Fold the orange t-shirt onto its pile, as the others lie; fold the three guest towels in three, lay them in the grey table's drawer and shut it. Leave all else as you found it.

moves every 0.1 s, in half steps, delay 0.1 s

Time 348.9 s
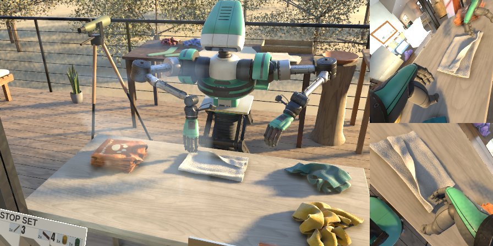C526 R507718633502593537493538408076t515501624i521593625m504592625r488593621l472594608e440639684 L592697594486599491582516555034t515478624i521428625m504428625r488428622l472426610e672640673

R520500491 L508498497
R525500492 L509498497
R528498490 L509498497
R532498487499500498500 L511498494
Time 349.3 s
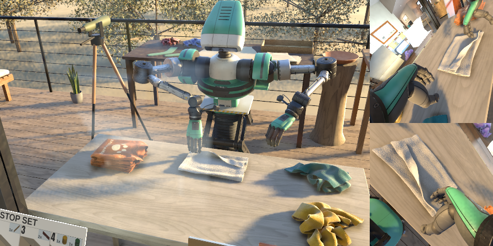C526 R512718631502593538493538408076t515501624i521593625m504592625r488593621l472594608e443639680 L594696593486599491582516554034t515478624i521428625m504428625r488428622l472426610e672640674

R533498487 L513496494
R535500486500498500500e525496475 L513496494
R538500487500496500500e529494473 L515498495
R538498487497496499500 L513498496
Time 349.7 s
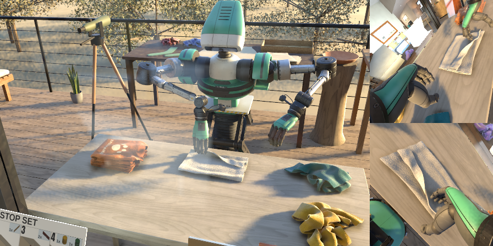C526 R519718628502593538494538408076t515501624i521593625m504592625r488593621l472594608e447639676 L596696592486599491582516554034t515478624i521428625m504428625r488428622l472426610e672640674

R538498487497494499500 L513496496
R535500486498494501500 L513496494
R536500488498494501500 L513496494
R538500487497494499500 L513498494
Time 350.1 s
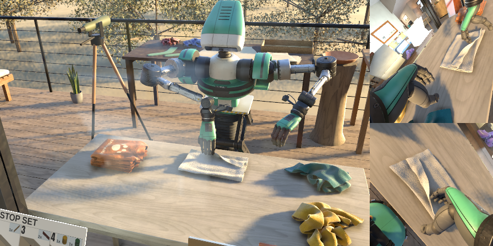C526 R528718625501593537499537407076t515501624i521593625m504592625r488593621l472594608e455640670 L599695590486599491582516555034t515478624i521428625m504428625r488428622l472426610e672639675

R538500487497492499500 L513496494
R538500487498492501500 L513496494
R536500488498494501500e532498481 L513496496
R536500488497494499500e530498483 L513498496
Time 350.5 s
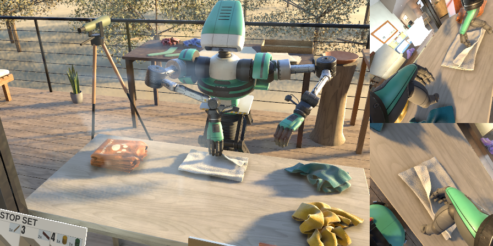C526 R536718622499593535504535407076t515501624i521593625m504592625r488593621l472594608e461641665 L602695589486599491582516554034t515478624i521428625m504428625r488428622l472426610e672639675

R538500487497494499500 L513498494
R539498489497492499500 L513496494
R539500489498492501500 L511498496
R539500489498492501500 L513496496
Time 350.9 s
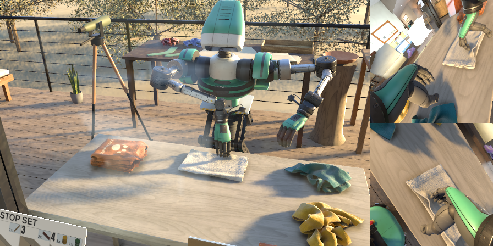C526 R544718619497594534509534406076t515501624i521593625m504592625r488593621l472594608e468642662 L605694588486599491582516554034t515478624i521428625m504428625r488428622l472426610e673639675

R539500489497492499500 L513496494
R539498489496492499500 L513496494
R539498489496492499500 L511498496
R537500490497492499500e532500489 L513498496
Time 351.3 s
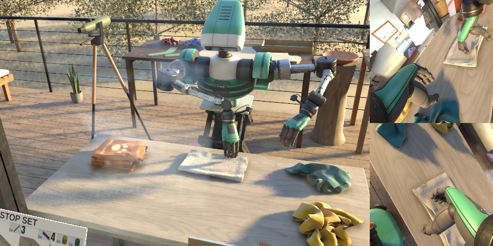C526 R551718617496595532514532406076t515501624i521593625m504592625r488593621l472594608e473643660 L607693586486599491582516554034t515478624i521428625m504428625r488428622l472426610e673639676

R535500490497492499500 L511498496
R531500492498494501500 L509498495
R526498495498496501500 L507496496
R524498502
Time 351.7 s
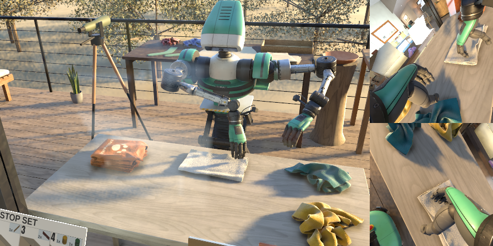C526 R558718615494595531519531407076t515501624i521593625m504592625r488593621l472594608e479643658 L610693585486599491582516554034t515478624i521428625m504428625r488428622l472426610e673639676

R522498508 L504498499
R518498509
R516498509e506510498 L504498499
R513498508e504516499
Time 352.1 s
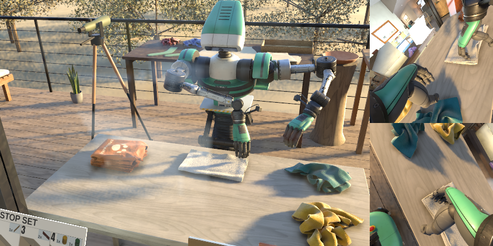C526 R562718616494595530519531407076t515501624i521593625m504592625r488593621l472594608e483643657 L610693585486599491582516555034t515478624i521428625m504428625r488428622l472426610e673639676

R509498508e502516499
hold
hold
hold
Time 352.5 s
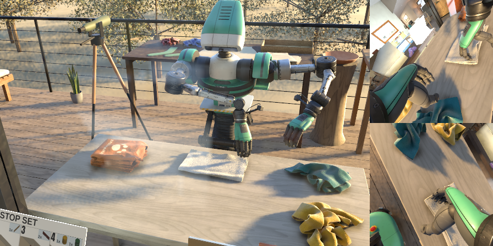C526 R564718618494595530519531407076t515501624i521593625m504592625r488593621l472594608e484646657 L611693585486599491582516555034t515478624i521428625m504428625r488428622l472426610e673639676

B497499500
B487497501
B473494501
B460491502
B449489502
